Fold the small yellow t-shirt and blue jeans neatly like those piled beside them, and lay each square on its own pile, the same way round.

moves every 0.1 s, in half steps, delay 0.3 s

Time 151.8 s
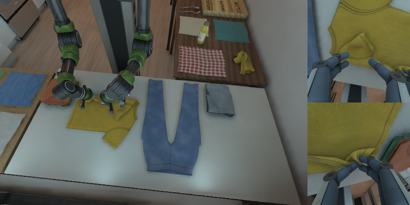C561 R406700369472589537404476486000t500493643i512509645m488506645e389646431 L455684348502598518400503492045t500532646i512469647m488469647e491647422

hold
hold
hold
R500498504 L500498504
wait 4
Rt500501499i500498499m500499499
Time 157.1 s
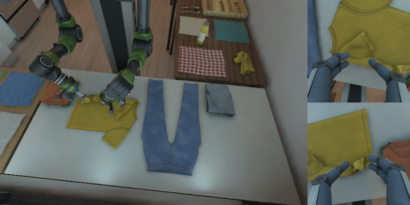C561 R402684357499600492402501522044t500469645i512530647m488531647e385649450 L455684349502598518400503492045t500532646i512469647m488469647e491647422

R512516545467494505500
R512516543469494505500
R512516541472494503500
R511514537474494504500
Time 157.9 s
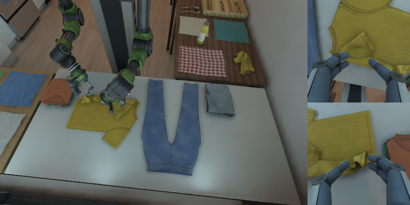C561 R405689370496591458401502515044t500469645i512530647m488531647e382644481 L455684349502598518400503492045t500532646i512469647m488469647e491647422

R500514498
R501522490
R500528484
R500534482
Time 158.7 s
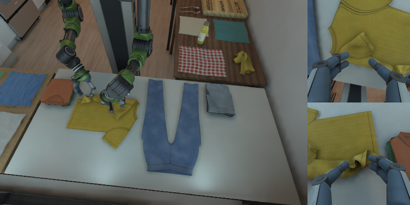C561 R406695370495587450401502513044t500469645i512530647m488531647e380642486 L455684349502598518400503492045t500532646i512469647m488469647e491647422

hold
R500500500
hold
hold
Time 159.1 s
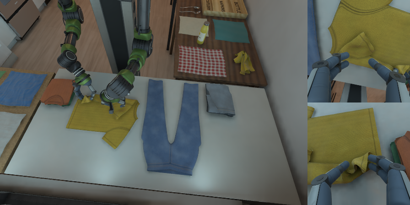C561 R406699368495587450401502513044t500469645i512530647m488531647e381643483 L455684349502598518400503492045t500532646i512469647m488469647e491647422

hold
R502500502t500501500i500499500m500498500
R502502502t500506499i500495499m500495499
R504502500t500505500i500495500m500495500
Ri500495500m500495500
R504500500t500503500i500496500m500495500
R502502500t500504500i500495500m500495500
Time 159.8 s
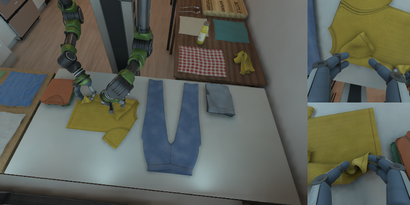C561 R406700368495587450401502513042t500470645i512529646m488529647e381643483 L455684349502598518400503492045t500532646i512469647m488469647e491647422

Rt500502500i500498500m500498500
Rt500507499i500495499m500495499
Rt500501500i500499500m500498500
Rt500505499i500495499m500495499
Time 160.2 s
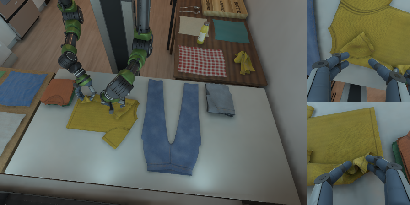C561 R407700367495587450401502513031t500475645i512523646m488523647e381643483 L455684349502598518400503492045t500532646i512469647m488469647e491647422

Rt500499500i500501500m500500501
Rt500506499i500496499m500496499
Rt500511497i500492498m500492498
Rt500514495i500489497m500489496
Rt500512495i500490497m500490496
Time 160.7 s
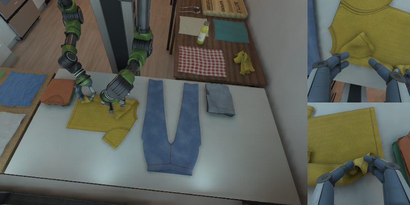C561 R407700367495587450401502513022t500480644i512519646m488519646e381643483 L455684349502598518400503492045t500532646i512469647m488469647e491647422

Rt500508497i500492498m500492498
hold
Rt500504500i500496500m500495500
Ri500496499m500495499
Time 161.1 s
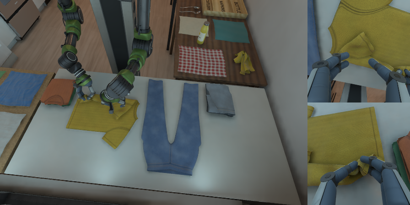C561 R407700367495587450401502513003t500491641i512512644m488511644e381643483 L455684349502598518400503492045t500532646i512469647m488469647e491647422

Rt500505499i500495499m500494498
Rt500506498m500493498
Ri500494499
Rt500507497i500494498
Rm500492497
Rt500508497i500494498
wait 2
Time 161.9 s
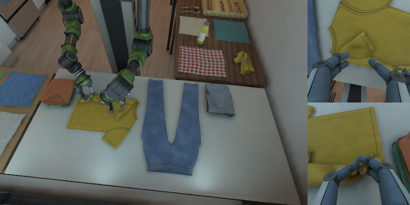C561 R407700367495587450401502513000t500495642i512506645m488508645e381643483 L455684349502598518400503492045t500532646i512469647m488469647e491647422

Ri500493497
Rt500508496m500491496
hold
R500498504502500500500
R497496506504500498500
R493494509510502499500
R491492513514502497500
R488492517518504498500
R486490519520504496500
R484490521522506496500
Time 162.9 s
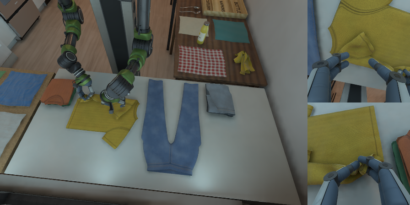C561 R406700368496588452401502514000t500495642i512506645m488508645e381643482 L455684349502598518400503492045t500532646i512469647m488469647e491647422

R482488522524506496500
R480488524526506496500
R480488524528506497500
R482488522526506496500
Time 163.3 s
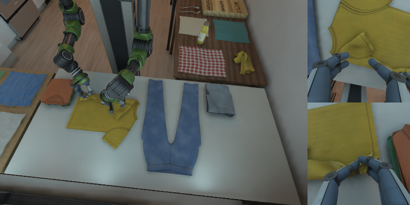C561 R404699371497593463401503516000t500495642i512506645m488508645e383644481 L455684349502598518400503492045t500532646i512469647m488469647e491647422

R484490521524506496500
R484490519522506496500
R486492517520504498500
R491494513514504499500
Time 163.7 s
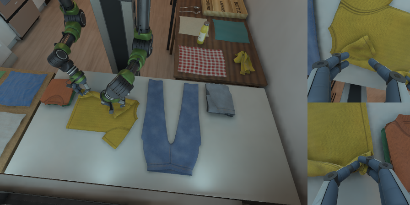C561 R401697375498597477402502520000t500495642i512506645m488508645e385645478 L455684349502598518400503492045t500532646i512469647m488469647e491647422

R493496509510502499500
hold
hold
hold
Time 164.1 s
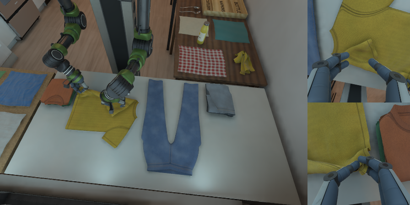C561 R398696378499599489403502523000t500495642i512506645m488508645e386646474 L455684349502598518400503492045t500532646i512469647m488469647e491647422

hold
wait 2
R502498500506502501500
R502496498512504499500
R503496494518506500500
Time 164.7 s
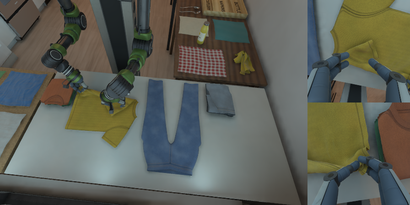C561 R398696379499600492403501523000t500495642i512506645m488508645e386646474 L455684349502598518400503492045t500532646i512469647m488469647e491647422

R503496490520506500500
R503498488524506500500
R505500484528508499500
R506502478530508499500
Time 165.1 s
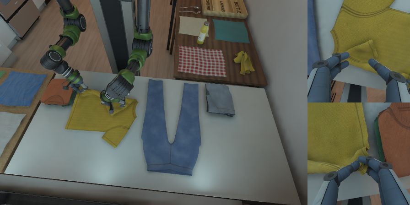C561 R398695378500600499403500526000t500495642i512506645m488508645e386647470 L455684349502598518400503492045t500532646i512469647m488469647e491647422

R508502477532510499500
R508504475532508499500
R508506475530508499500
R506508476530508499500
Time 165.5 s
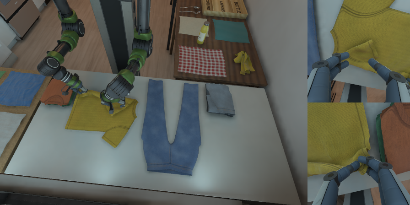C561 R399696375500599515405496530000t500495642i512506645m488508645e385648460 L455684349502598518400503492045t500532646i512469647m488469647e491647422

R506508480528510499500
R505506484528508499500
R503506488526508500500
R503506490522506500500
